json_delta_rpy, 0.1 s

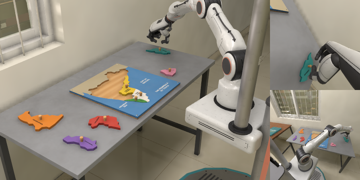R 830 -380 76, 13 -33 -93, 93 36 0, 14, tips 24 41 154, 25 91 156, 9 62 105, -14 58 93, -30 55 84. Base. Camera -514 1162 870, 62 -61 -49, -70 -71 -1

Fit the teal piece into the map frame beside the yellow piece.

{"arm": {"position": {"x": 4.0, "y": -7.2, "z": -8.9}, "rotation": {"roll": -0.2, "pitch": -0.1, "yaw": -1.5}}}
